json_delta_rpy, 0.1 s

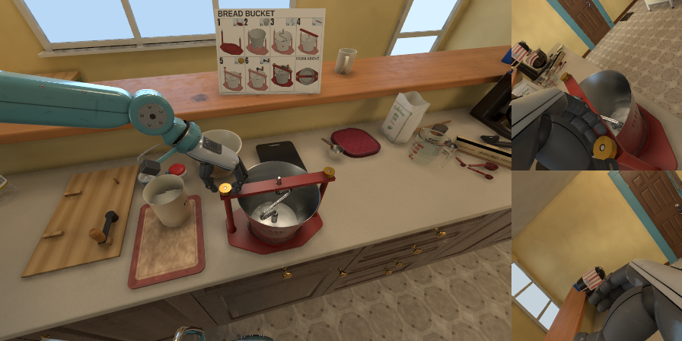R 506 -446 530, 99 0 -14, 0 -100 0, 40, tips 15 19 124, 21 74 125, 4 74 125. L 416 105 216, 0 1 -100, -20 98 1, 32, tips 15 -23 124, 24 -71 125, 6 -71 125. Base. Head 5 46. Camera 113 7 591, 70 6 -72, 8 -100 0

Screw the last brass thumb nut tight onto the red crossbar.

{"left": {"position": {"x": 0.1, "y": -0.4, "z": 0.3}, "rotation": {"roll": -0.1, "pitch": -0.3, "yaw": 5.2}, "grip": 0.33}}
